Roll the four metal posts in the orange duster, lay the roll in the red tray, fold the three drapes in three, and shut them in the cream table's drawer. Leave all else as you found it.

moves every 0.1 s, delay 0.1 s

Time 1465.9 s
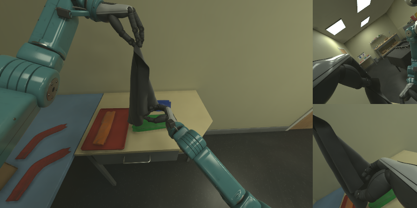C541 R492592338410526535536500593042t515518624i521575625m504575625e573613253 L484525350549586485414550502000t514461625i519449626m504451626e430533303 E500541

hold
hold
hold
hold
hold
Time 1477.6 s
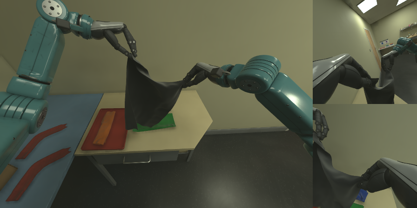C541 R530560349445579525499469595000t516540625i522551626m504548626e610567281 L478535354558581488428544447000t514461625i519449626m504451626e413554298 E500541

R507492506505498490500 L497512503497495498500
R506493507505499490500 L498513502497495498500
R506493507506499490500 L498513503497495498500
R506493507506499490500 L498513503497495498500
R507493506506499490500 L498513503497495498500
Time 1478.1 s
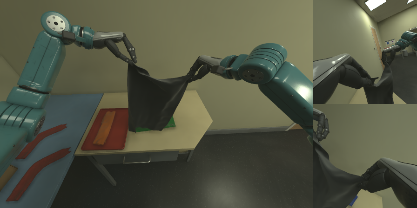C541 R534556354461586533489460591000t516541625i523551626m504548626e610563283 L477543356562578489435543437000t514461625i519449626m504451626e410560295 E500541

R506493506506500491500 L498513503497495498500
R506494507507500491500 L498513503498495498500
R506494507507500492500 L498513503498495498500
R506495506506500492500 L499511503498495498500
R504496504504500494500 L499508502498496498500
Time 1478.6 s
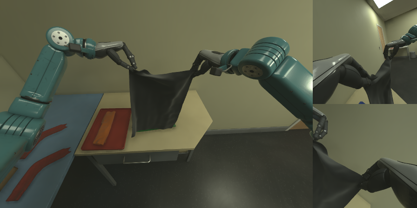C541 R538553357474586543482452586000t516541625i523551626m504548626e610560284 L476549357566575492443542429000t514461625i519449626m504451626e408566292 E500541

R502497502503500496500 L499505501
R501498501
L500501500
hold
hold
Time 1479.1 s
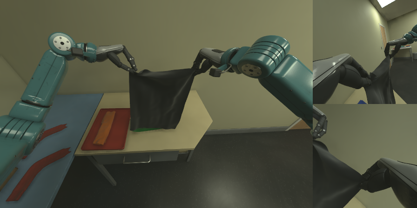C541 R538552358476586545481450585000t516541625i523551626m504548626e610559284 L476550358566574492444542429000t514461625i519449626m504451626e407567292 E500541

hold
hold
hold
hold
hold
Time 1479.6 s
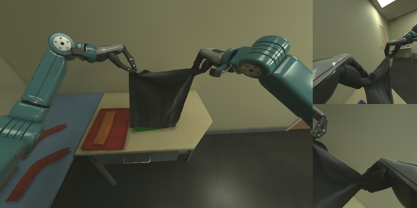C541 R538552358476586545481450585000t516541625i523551626m504548626e610559284 L476550358566574492444542429000t514461625i519449626m504451626e407567292 E500541

hold
hold
hold
hold
hold
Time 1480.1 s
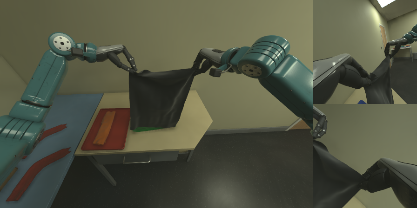C541 R538552358476586545481450585000t516541625i523551626m504548626e610559284 L476550358566574492444542429000t514461625i519449626m504451626e407567292 E500541

hold
hold
hold
hold
hold
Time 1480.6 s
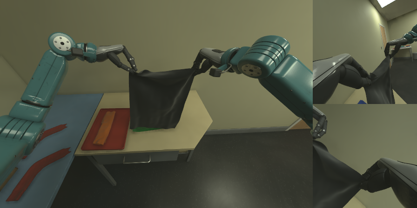C541 R538552358476586545481450585000t516541625i523551626m504548626e610559284 L476550358566574492444542429000t514461625i519449626m504451626e407567292 E500541

hold
hold
hold
hold
hold
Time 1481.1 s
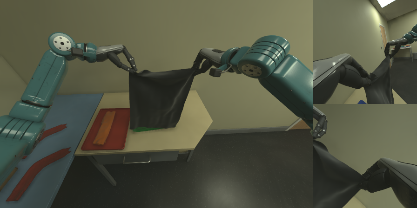C541 R538552358476586545481450585000t516541625i523551626m504548626e610559284 L476550358566574492444542429000t514461625i519449626m504451626e407567292 E500541

R500501502 L500501501
R500501504 L500502503
R501502506 L500505505
R501502509 L501507507
R501504512 L501509509500499500500
R501504514 L501510510
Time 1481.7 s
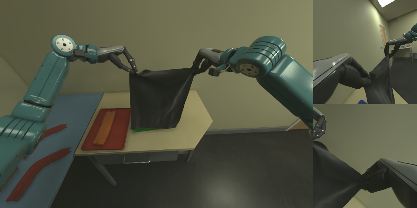C541 R539553361476586545481450585000t516541625i523551626m504548626e609560285 L476552360566574492444542429000t514461625i519449626m504451626e409567292 E500541

R502504514 L501511510
R502504514e498498503 L501510510
R502504514 L501510510
R502504514 L501510510
R501504514 L501510510
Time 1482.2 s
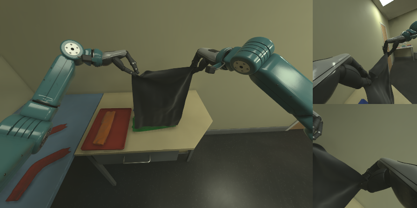C541 R539555369476586545481451585000t516541625i523551626m504548626e607559287 L477558365567574492445542428000t514461625i519449626m504451626e412568294 E500541

R501504514 L501510510
R502503513 L501509509
R501503511 L501508507500499500500
R501502508 L501505505
R501501505 L500504504
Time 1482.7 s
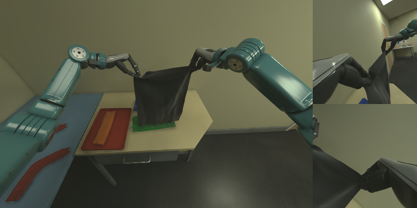C541 R540557375476586545481451585000t516541625i523551626m504548626e605560289 L477562370567574493445542428000t514461625i519449626m504451626e415568295 E500541

hold
hold
hold
hold
L500500500
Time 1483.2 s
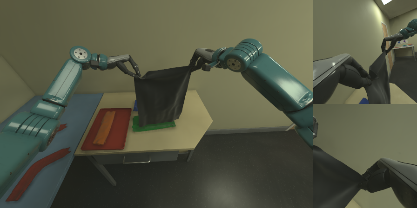C541 R540557376476586545481450585000t516541625i523551626m504548626e604560289 L477563371567574493445542428000t514461625i519449626m504451626e415567295 E500541

hold
hold
hold
hold
hold
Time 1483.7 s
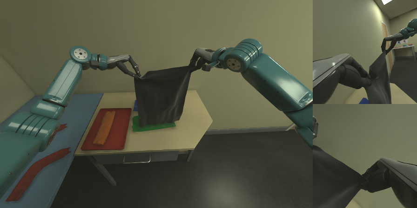C541 R540557376476586545481450585000t516541625i523551626m504548626e604560289 L477563371567574493445542428000t514461625i519449626m504451626e415567295 E500541

R500502498 L500502498
R500504495 L501504495
R500506492 L501506492
R500508490500499501500 L501507490500501500500
R500509489 L501509489
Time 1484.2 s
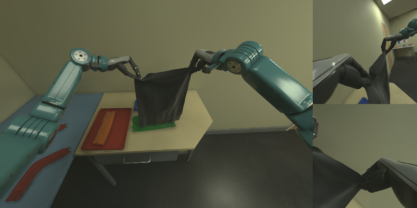C541 R540560373476586545481450585000t516541625i523551626m504548626e606562287 L478565368567574493445542428000t514461625i519449626m504451626e414571293 E500541

R500509489 L501508489
R501509489 L501508489
R501509489 L501508489
R501509489500500500500 L501508489
R501508489 L501508488
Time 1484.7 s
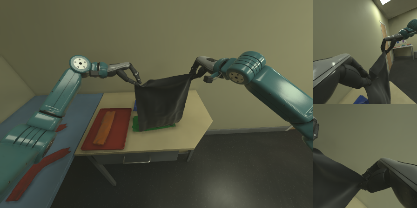C541 R541564367475586545481450584000t516541625i523551626m504548626e610565283 L478570362566574493445542428000t514461625i519449626m504451626e410576289 E500541

R501507488 L501508488
R501507488 L501507488e491506492
R501507488 L501507488
R500507488 L501507488499501500500
R501507488 L501508488
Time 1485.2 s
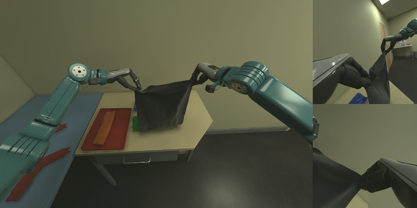C541 R541568362475586545481450584000t516541625i523551626m504548626e613567278 L479573356566574492445542428000t514461625i519449626m504451626e407580284 E500541

R501507489 L501507488
R501508489 L501507488
R501508488 L500507489
R501508488 L501508489
R501507488e507499491 L501507488
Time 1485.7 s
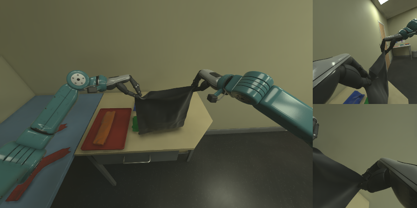C541 R542572355475586545481450584000t516541625i523551626m504548626e616569274 L479577350566574492444542428000t514461625i519449626m504451626e404584280 E500541

R501508488 L501508488
R501507489 L501507489
R501506491 L501506491
R501505494 L500505494
R500502497 L500503497
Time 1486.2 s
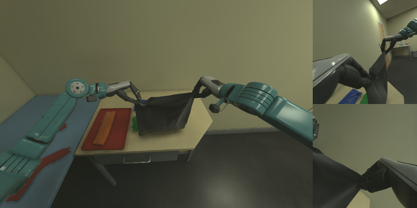C541 R542576350475586545481450584000t516541625i523551626m504548626e619569270 L480581344566574492444542428000t514461625i519449626m504451626e402587275 E500541

L500501499
R500500500
hold
hold
hold
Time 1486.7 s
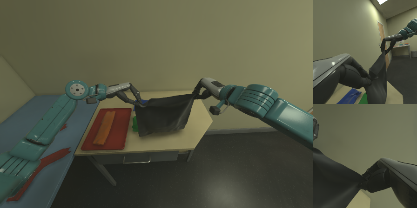C541 R542576349475586545481450584000t516541625i523551626m504548626e619569270 L480581344566574492444542428000t514461625i519449626m504451626e402587275 E500541

hold
R500500497 L500500498
R500500494 L500500496
R501501490 L500501493501499500500
R501501488 L500501492
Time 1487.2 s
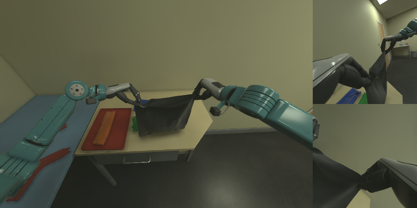C541 R542576347475586545481450584000t516541625i523551626m504548626e620569269 L480582342566574492445542428000t514461625i519449626m504451626e401587274 E500541

R500501486 L500501491
R500501486500501500500 L500501491
R501501486 L500501491
R501501487 L500501491
R500504489 L501503491
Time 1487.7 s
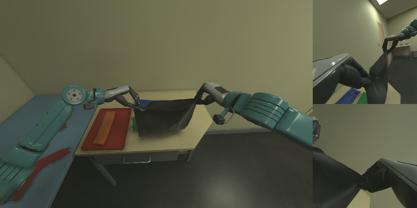C541 R543577340475585546482450584000t516541625i523551626m504548626e622569265 L480582338566574493445542428000t514461625i519449626m504451626e398589271 E500541

R500506491500500499500 L501505492
R500508493 L501508493
R501511495 L500511493
R501512496 L500512493
R500512496 L500512493
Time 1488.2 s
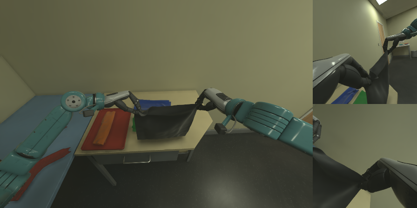C541 R543581336476586546482450585000t516541625i523551626m504548626e623570261 L480586334567574493445542428000t514461625i519449626m504451626e397591266 E500541

R500511497 L501512493
R500511497 L501511493
R500510497 L500509494
R500507498 L500507496
hold
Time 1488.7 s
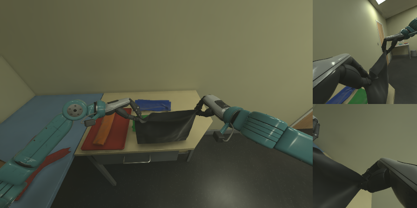C541 R543587335476586546481450584000t516541625i523551626m504548626e624572259 L481592330566574493445542428000t514461625i519449626m504451626e396593262 E500541

R500501500
hold
hold
hold
hold
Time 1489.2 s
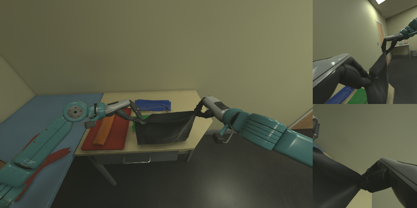C541 R543587335476586546481450584000t516541625i523551626m504548626e624572259 L481592330566574493445542428000t514461625i519449626m504451626e396593262 E500541

hold
hold
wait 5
R499503499499499500500 L499503499
R498505499498498500500 L498506497
R497508498497497501500 L496509496
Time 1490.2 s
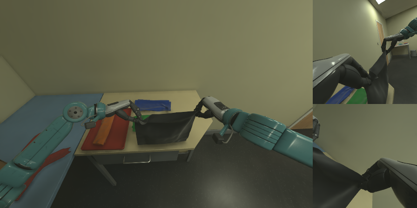C541 R543588334475586544480451585000t516541625i523551626m504548626e624572259 L480594329567574493445542428000t514461625i519449626m504451626e396594261 E500541

R497510498496496501500 L495511495
R496512498495496501500 L494512494
R496512498495496501500 L495512494
R497513498497497500500 L496513496
R498514499498498500500 L498514498
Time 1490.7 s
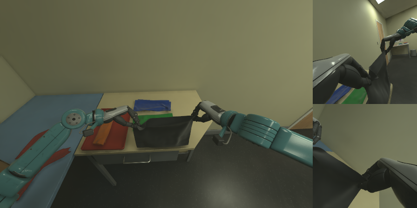C541 R541594333472589536475457587000t516541625i523551626m504548626e624573258 L478600327567574493445542428000t514461625i519449626m504451626e394595256 E500541

R499514500e500502499 L499514500
R500514501 L500514501
R500513504 L500513504
R499511507 L500511507
R499510509501500500500 L499510510
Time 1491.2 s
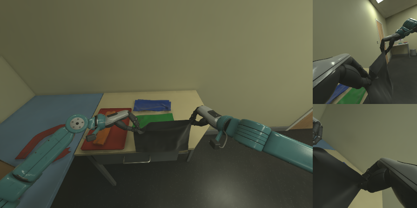C541 R540602335471589535475458587000t516541625i523551626m504548626e623575258 L478607329567574493445542428000t514461625i519449626m504451626e396597255 E500541

R499509511501501500500 L499509511
R499508512501501500500 L499508511
R499508512501501500500 L499508512
R499508512 L499508512
R499509511501500500500 L499509512
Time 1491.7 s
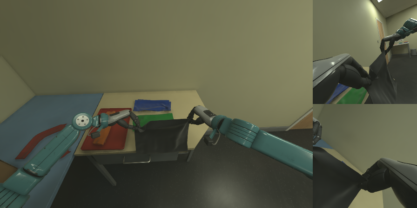C541 R540606341472589537476457587000t516541625i523551626m504548626e620579260 L477611334567574493445542428000t514461625i519449626m504451626e400598259 E500541

R499508511502501501500 L498509512
R499509511 L499508512
R499508512 L499508512
R498508512501500500500 L499508512
R498508512 L499508512
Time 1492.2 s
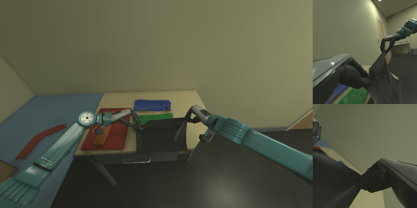C541 R539610347471588539477454586000t516541625i523551626m504548626e616582262 L476616341567574493445542428000t514461625i519449626m504451626e404599263 E500541

R499509511501501500500 L499508512
R500508512 L499509511
R499509511501501500500 L498509511
R499509511 L499509511
R499510510501500500500 L499510511
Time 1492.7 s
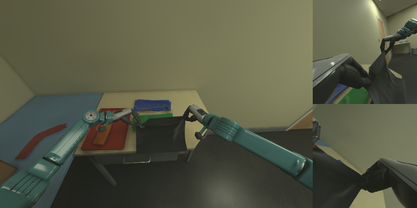C541 R538615354472587540478453586000t516541625i523551626m504548626e612585264 L476621347567574492445542428000t514461625i519449626m504451626e408599267 E500541

R499510510 L499510510
R499511509501500501500 L499510510
R499511510 L499511510
R500511510501500500500 L499511510
R499511510 L499511510
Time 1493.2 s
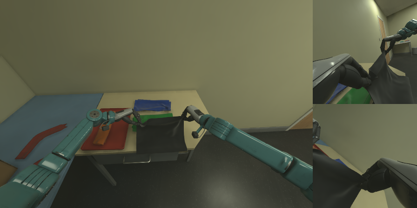C541 R538621359471586542478452585000t516541625i523551626m504548626e608588266 L475627353567574492445542428000t514461625i519449626m504451626e413598271 E500541

R499511509501500500500 L499511510
R499510509e493502505 L499510510
R500511509501500500500e493502505 L499511509
R499510510 L498511510
R499510509 L499511510
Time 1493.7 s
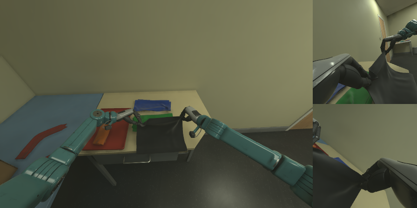C541 R537627364471586543478451584000t516541625i523551626m504548626e604590268 L474633358567574493445542428000t514461625i519449626m504451626e419596277 E500541

R500508508501501500500 L499508508
R499506505 L500506505
R500503503
hold
R500500500
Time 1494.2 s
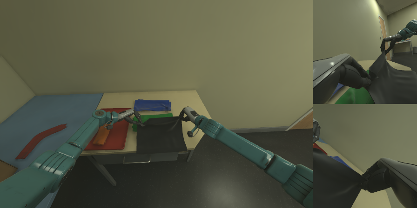C541 R537629366471585543479450584000t516541625i523551626m504548626e602592269 L474635360567574493445542428000t514461625i519449626m504451626e422594280 E500541

hold
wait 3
L499500501
hold
hold
hold
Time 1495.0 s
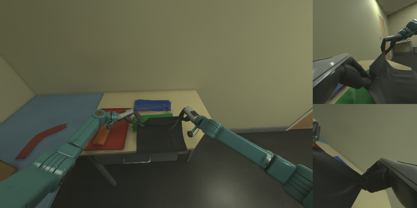C541 R537629366471585543479450584000t516541625i523551626m504548626e602592269 L474635360567574493445542428000t514461625i519449626m504451626e422594280 E500541

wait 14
R500499500
Le497503500
Re504502503 L500499500e495507499
Re505504503 Le493511498
Re506506503 Le492514498
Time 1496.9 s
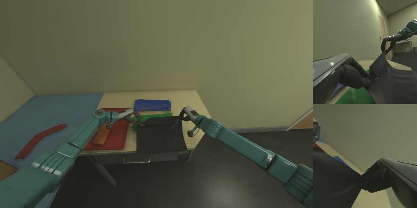C541 R537627366471585544479450584000t516541625i523551626m504548626e603591270 L474633360567574493445542428000t514461625i519449626m504451626e420595279 E500541

R500499500e507508504 Le490517498
Re508510505 Le490519498
Re508511505 Le489520499
Re508512505 Le489520500
Re508512506 Le489520501
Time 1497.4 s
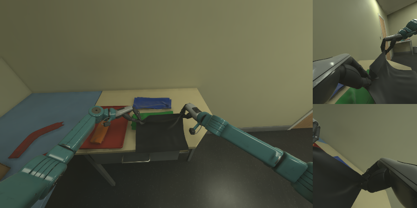C541 R537617363471585543479450584000t516541625i523551626m504548626e607587269 L474623357566575493445542428000t514461625i519449626m504451626e415595275 E500541

R500499500500499500500e508512506 Le489520502
Re507513506 Le489519502
Re507513506 Le490519503
R500500500e506512507 Le491518503
Re505511506 Le492516503
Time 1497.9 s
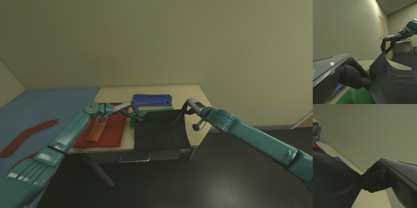C541 R537607359471585543478450584000t516541625i523551626m504548626e611583269 L474613353566574493445542428000t514461625i519449626m504451626e409595273 E500541

Re504510506 Le493514503
R500500500e504509505 L500500500e495512503
Re503507504 L500501500e496509503
R500501501 L500501500e497506502
Le499504501
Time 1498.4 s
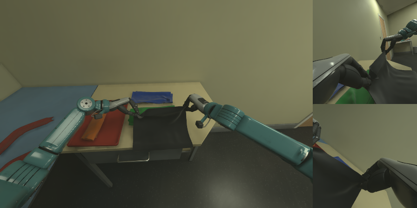C541 R537599356471585543478450584000t516541625i523551626m504548626e612580268 L474605350566574493445542428000t514461625i519449626m504451626e406593271 E500541

hold
hold
hold
hold
hold
R500501502 L500501501
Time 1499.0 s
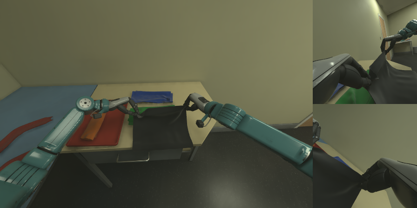C541 R537599356471585543478450584000t516541625i523551626m504548626e612579268 L474604350567574493445542428000t514461625i519449626m504451626e406592271 E500541

R500501504 L500501503
R500502507 L500502505
R499503510 L500502506
R499502511 L499502507
R499502511500501500500 L499502507
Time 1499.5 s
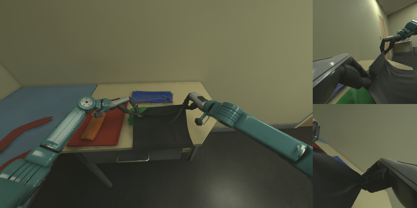C541 R536600360471585543478450584000t516541625i523551626m504548626e610579270 L474605352567574493445542428000t514461625i519449626m504451626e408592273 E500541

R500503510 L499503507
R500503510 L500502507
R500502508 L500501506
R500501506 L499502504
L499501502
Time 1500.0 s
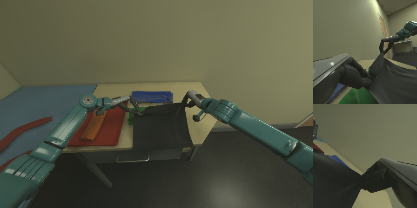C541 R536601364471585543479450584000t516541625i523551626m504548626e608580273 L474606355567574493445542428000t514461625i519449626m504451626e410591275 E500541

L500500501
R500500500
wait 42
L500500500500500499500
hold
hold
